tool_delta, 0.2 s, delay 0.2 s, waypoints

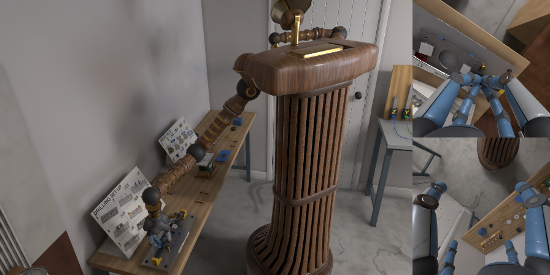R 423 664 2077, 1 100 0, -94 1 33, 195, tips 0 -110 179, 109 0 179, 0 109 179, -109 0 179. L -312 1104 1067, 0 100 0, 84 0 -54, 9, tips 0 13 177, 15 1 178, 0 -16 178, -14 0 177. Base. Camera 1195, -4 46 89, 100 8 0

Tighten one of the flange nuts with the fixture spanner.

R500500500 L500501502501500598491t501498499i495500497m500505498r504498498 B501500500
